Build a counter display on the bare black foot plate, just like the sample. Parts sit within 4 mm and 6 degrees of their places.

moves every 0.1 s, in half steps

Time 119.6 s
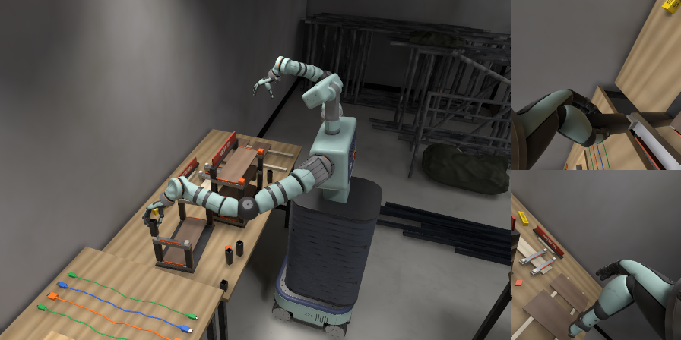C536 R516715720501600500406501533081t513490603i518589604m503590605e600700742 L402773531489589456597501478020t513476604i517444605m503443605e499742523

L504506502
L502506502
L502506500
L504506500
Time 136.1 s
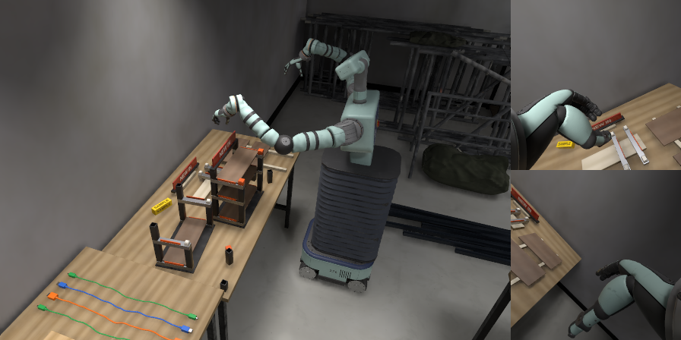C536 R562715796501600500406501533081t513490603i518589604m503590605e646700818 L464730672508591540597502477029t513481604i518440605m503440605e538726613

hold
hold
hold
hold
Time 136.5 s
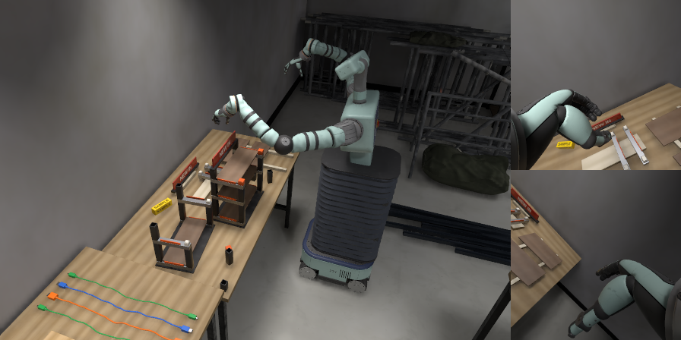C536 R562715796500600500406501533081t513490603i518589604m503590605e646700818 L464730673508591540597502477029t513481604i518440605m503440605e538726613

hold
hold
L516498500498512498500
L533496505495528494500
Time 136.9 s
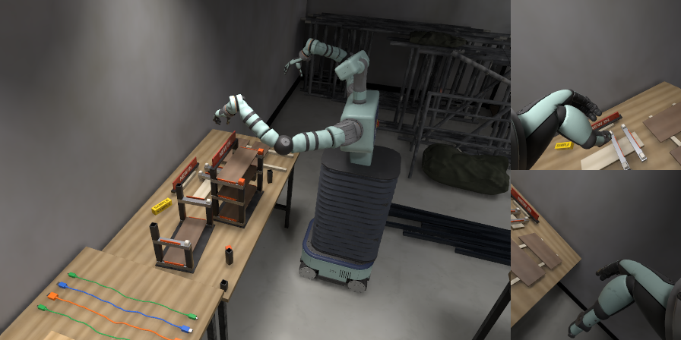C536 R562715796501600500406501533081t513490603i518589604m503590605e646700818 L466730673512592538596500471029t513481604i518440605m503440605e538726613

L549494507491544491500
L563496510487556489500
L571500511485562489500
L571504511483562490500
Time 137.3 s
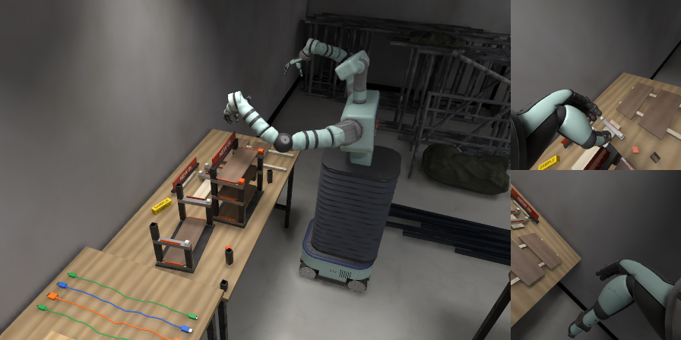C536 R562715796500600500406501533081t513490603i518589604m503590605e646700818 L480731674531593520575489435029t513481604i518440605m503440605e537724615

L559510510485554493500
L547516509487542495500
L537520508489534495500
L531524511492530497500
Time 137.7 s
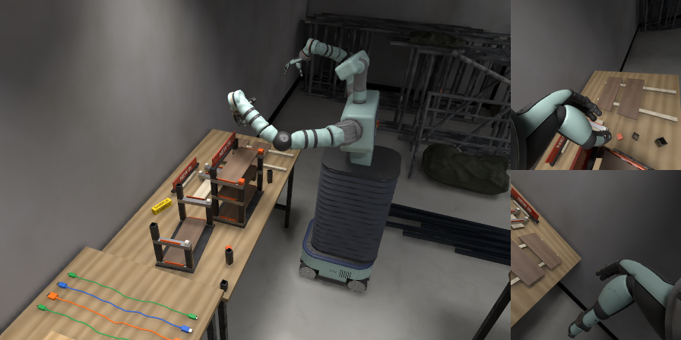C536 R562715796501600500406501533081t513490603i518589604m503590605e646700818 L489734676537593502554481418029t513481604i518440605m503440605e537724618

L533538525490540499500
L536552539484554500500
L533558551480560500500
L532560557480562502500
